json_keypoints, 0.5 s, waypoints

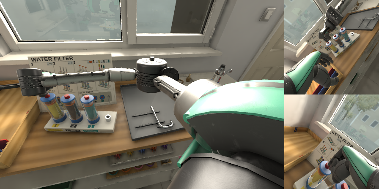R 647 -68 201, 36 -1 -93, 90 -28 34, 0, tips 21 44 80, 17 48 125, 6 43 74, -10 40 67, -22 39 60. L 495 154 262, -1 0 -100, -58 81 0, 50, tips 15 -14 124, 21 -79 125, 4 -79 125, -12 -80 122, -27 -82 109. Base. Head -45 37. Camera 93 -62 540, 52 -57 -64, -71 -70 5
{"right": {"points": [604.8, -67.3, 313.1, 638.5, -65.4, 197.5, 656.5, -71.0, 204.4], "thumb": [21.2, 44.2, 80.2], "index": [17.2, 47.8, 124.5], "middle": [6.0, 43.3, 74.1], "ring": [-10.3, 39.8, 66.5], "little": [-22.3, 39.0, 59.9]}, "left": {"points": [496.5, 154.6, 382.0, 475.1, 182.5, 262.1, 515.7, 125.7, 261.9], "thumb": [15.0, -14.4, 124.3], "index": [21.0, -79.2, 125.2], "middle": [4.0, -79.3, 125.4], "ring": [-12.4, -80.3, 121.6], "little": [-27.2, -81.7, 109.4]}, "base": [0.0, 0.0, 0.000], "head": [-0.792, 0.643]}

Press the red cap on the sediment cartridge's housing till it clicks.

{"right": {"points": [605.4, -67.1, 296.8, 638.1, -65.4, 180.9, 656.1, -71.0, 187.6], "thumb": [20.7, 44.4, 79.9], "index": [17.1, 49.5, 124.6], "middle": [6.0, 43.3, 74.0], "ring": [-10.3, 39.8, 66.4], "little": [-22.3, 39.1, 59.8]}, "left": {"points": [497.6, 154.9, 381.2, 475.9, 182.9, 261.3, 516.7, 125.7, 261.1], "thumb": [15.2, -14.1, 124.3], "index": [21.0, -79.1, 125.2], "middle": [4.1, -79.8, 125.1], "little": [-27.5, -82.2, 109.2]}, "base": [-0.1, 0.0, 0.000]}
